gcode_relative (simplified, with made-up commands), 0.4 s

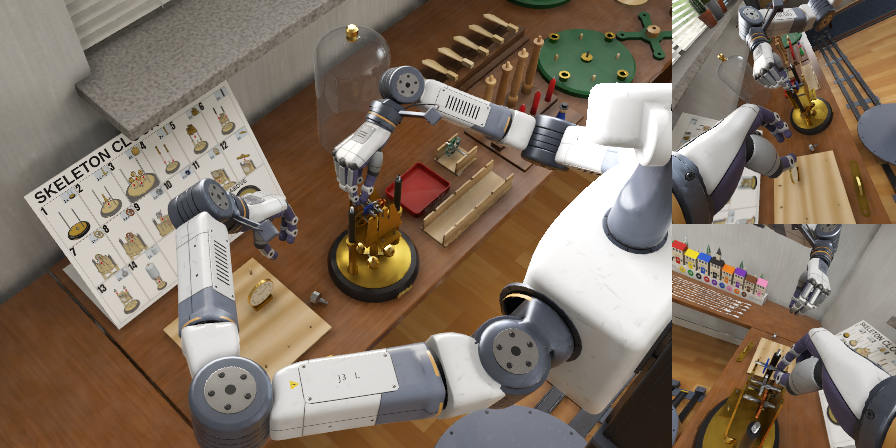R 504 39 235, -27 35 -89, 12 93 34, 0, tips 15 37 124, 16 54 125, 7 45 65, -10 42 57, -21 41 53. L 504 233 284, -17 -5 -98, -26 96 0, 25, tips 15 -27 124, 24 -67 125, 7 -67 125, -10 -41 66, -22 -39 59. Base. Camera -87 645 1322, 43 -40 -81, -70 -71 -2

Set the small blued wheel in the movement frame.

T1 G91 G1 X-0.1 Y0.0 Z-9.2
T2 G91 G1 X0.0 Y0.0 Z0.0 A0.0 B0.0 C0.0 S25.4
